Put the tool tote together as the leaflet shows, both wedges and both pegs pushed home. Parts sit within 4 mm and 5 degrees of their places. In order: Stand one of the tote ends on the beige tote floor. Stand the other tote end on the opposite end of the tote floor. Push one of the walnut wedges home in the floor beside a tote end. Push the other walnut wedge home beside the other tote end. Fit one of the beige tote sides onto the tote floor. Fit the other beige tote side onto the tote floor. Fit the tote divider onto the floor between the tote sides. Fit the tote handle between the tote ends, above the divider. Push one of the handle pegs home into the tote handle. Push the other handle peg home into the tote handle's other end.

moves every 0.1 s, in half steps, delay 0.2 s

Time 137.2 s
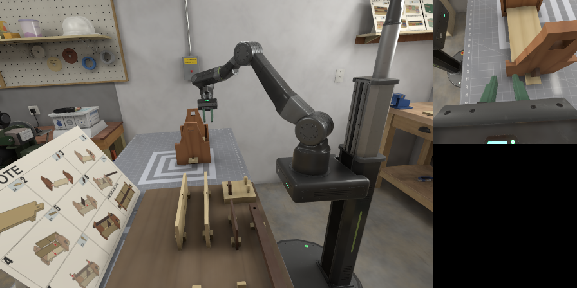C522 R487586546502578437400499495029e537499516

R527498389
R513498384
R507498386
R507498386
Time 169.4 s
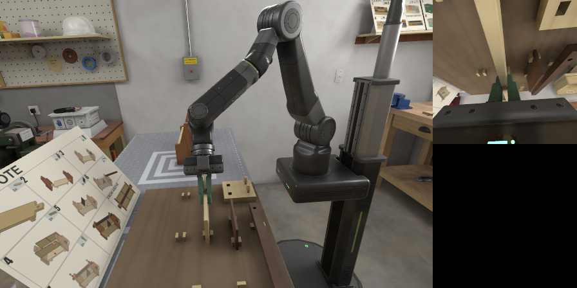C522 R487591375503579439600500505009e550478437

R506450535502468501500
R506476539503462499500
R506488542504460500500
R506492542504460500500
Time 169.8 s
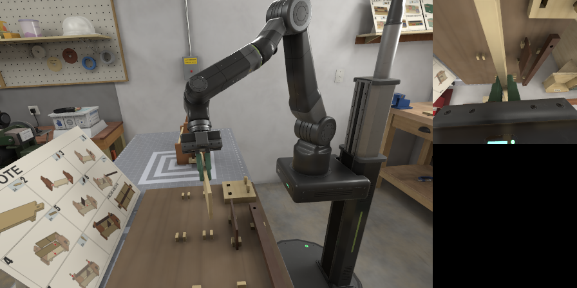C522 R488576381513580441598500522009e553476441

R506490542503462502500
R506492542502462501500
R508492543503460502500
R505492544503460502500
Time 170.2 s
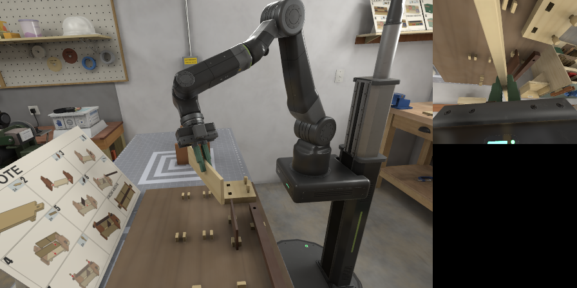C522 R489574389528582449587500549009e549478441

R505492544503462502500
R505492544503462502500
R507490545503462502500
R505490544503462502500
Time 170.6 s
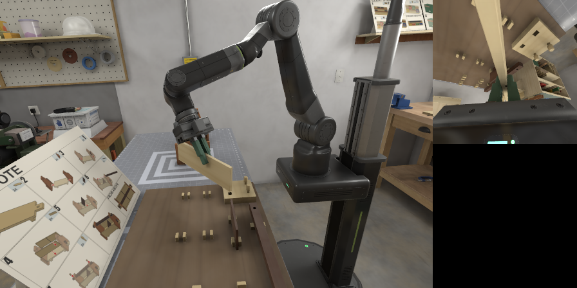C522 R489573398540583461570500572009e546480441

R505492544502462504500
R505494544501460503500
R504492545502460501500
R502492544502462501500
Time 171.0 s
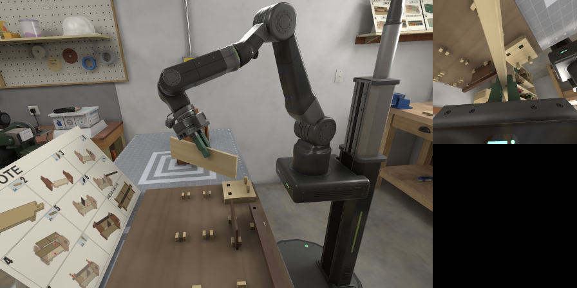C522 R490572406547584473550500587009e544480441

R504494545501462503500
R506494547501460503500
R504494545502460501500
R505494544501462498500
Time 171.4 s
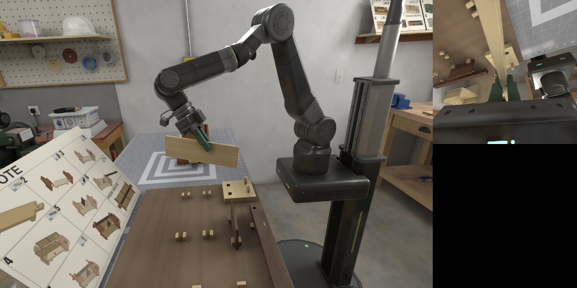C522 R491571417551585490519500598009e543481441

R505494544500462500500
R505494544500462500500
R505494544501460498500
R504496545501460498500
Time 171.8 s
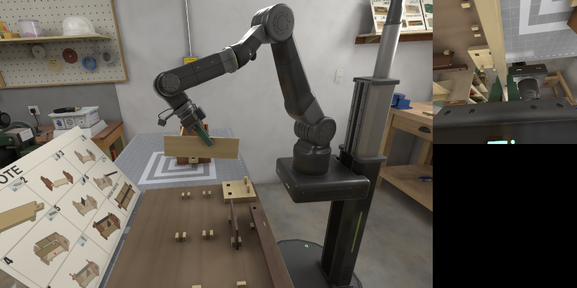C522 R491570425552585503494500600009e543481441

R504498545501462498500
R504498545501462498500
R505498544502462497500
R505496544502462497500
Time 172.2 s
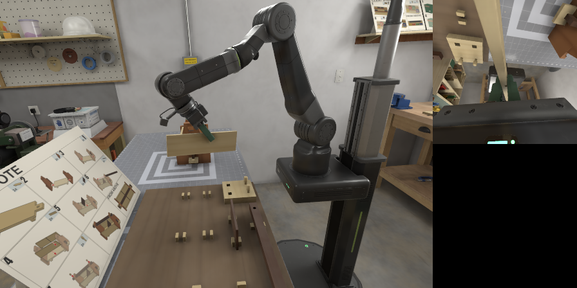C522 R492569436550584520462500593009e545480441

R504496545503460499500
R502496544503460499500
R503496543502462497500
R502498544502462497500
